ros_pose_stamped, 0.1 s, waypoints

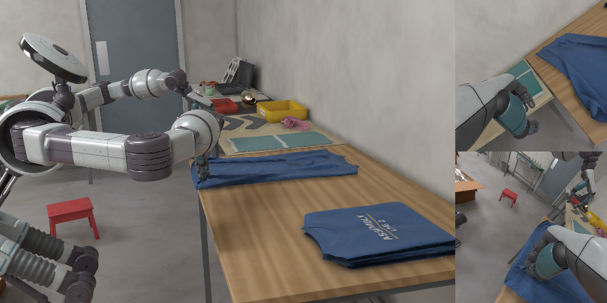R 652 -55 41, 1 -6 -100, -6 100 -6, 0, tips 20 49 154, 31 62 154, 4 59 154. L 730 380 139, 0 -1 -100, -100 8 0, 30, tips 21 -33 153, 30 -83 155, 6 -83 154. Base. Camera 446 -1665 608, 18 94 -28, 98 -20 -5
right_pose: {position: {x: 0.6525, y: -0.0550, z: 0.0413}, orientation: {x: -0.030, y: 0.999, z: -0.028, w: 0.003}}
right_gripper: {position: 0.0000}
right_thumb: {thumb_x: 0.0202, thumb_y: 0.0493, thumb_z: 0.1536}
right_index: {index_x: 0.0307, index_y: 0.0616, index_z: 0.1543}
right_middle: {middle_x: 0.0035, middle_y: 0.0594, middle_z: 0.1541}
left_pose: {position: {x: 0.7301, y: 0.3804, z: 0.1388}, orientation: {x: 0.677, y: -0.736, z: 0.002, w: 0.001}}
left_gripper: {position: 0.0299}
left_thumb: {thumb_x: 0.0214, thumb_y: -0.0329, thumb_z: 0.1529}
left_index: {index_x: 0.0300, index_y: -0.0831, index_z: 0.1547}
left_middle: {middle_x: 0.0058, middle_y: -0.0833, middle_z: 0.1543}
base: {forward: 0.0000, left: 0.0000, turn_left: 0.000}

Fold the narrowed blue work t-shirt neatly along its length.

right_pose: {position: {x: 0.6521, y: -0.0501, z: 0.0467}, orientation: {x: -0.021, y: 1.000, z: -0.016, w: 0.000}}
right_thumb: {thumb_x: 0.0261, thumb_y: 0.0873, thumb_z: 0.1355}
right_index: {index_x: 0.0279, index_y: 0.0391, index_z: 0.1433}
right_middle: {middle_x: 0.0066, middle_y: 0.0480, middle_z: 0.1477}
left_pose: {position: {x: 0.7295, y: 0.3798, z: 0.1379}, orientation: {x: 0.677, y: -0.736, z: 0.002, w: 0.001}}
left_gripper: {position: 0.0302}
left_thumb: {thumb_x: 0.0212, thumb_y: -0.0323, thumb_z: 0.1530}
left_index: {index_x: 0.0298, index_y: -0.0834, index_z: 0.1548}
left_middle: {middle_x: 0.0056, middle_y: -0.0834, middle_z: 0.1544}
base: {forward: 0.0009, left: 0.0000, turn_left: 0.000}
